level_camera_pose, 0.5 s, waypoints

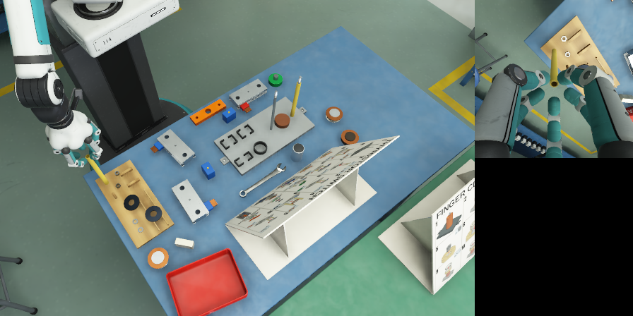R -396 834 484, 0 100 0, 53 0 -84, 28, tips 0 -22 146, 21 -7 146, 13 18 146, -12 18 146, -21 -6 146. Base. Camera 1025, 0 87 49, 100 0 0
R401708371500600500553500416028t500500500i500500500m500500500r500500500l500500500 B500500500

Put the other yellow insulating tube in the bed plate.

R401722371500600500553499416028
